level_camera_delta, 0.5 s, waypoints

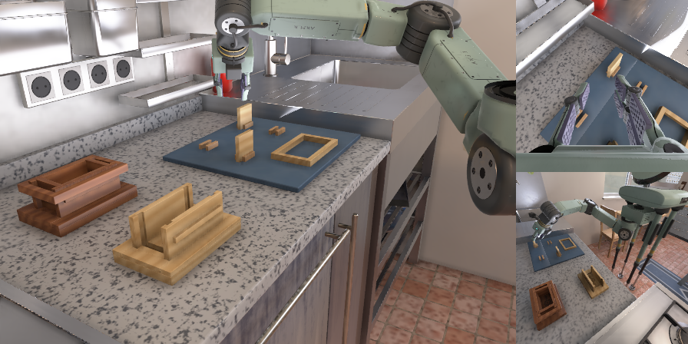R -64 236 1025, -8 74 67, 99 0 11, 42. Base. Camera 375, -1 40 92, 100 1 0

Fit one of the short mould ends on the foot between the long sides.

R524507602501570500500 B500500500
